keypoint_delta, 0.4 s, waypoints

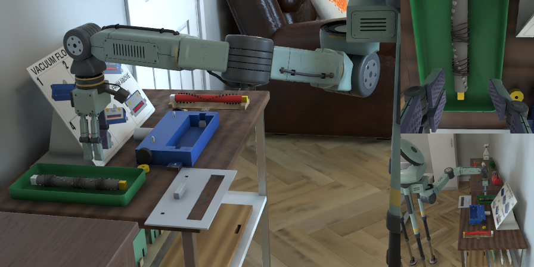R -277 589 1388, -1 100 -1, 27 1 96, 52. Base. Camera 696, -3 38 92, 100 8 0

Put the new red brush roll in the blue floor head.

R589500539503501502501499502 B500500500
